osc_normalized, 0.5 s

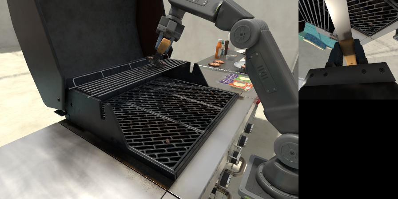R 489 -90 317, 9 50 -86, -80 -49 -36, 30. Camera 88 538 441, 53 -73 -43, -80 -60 2

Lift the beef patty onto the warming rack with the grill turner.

[0.125, 0.448, 0.109, 0.137, -0.015, -0.035, 1.00]
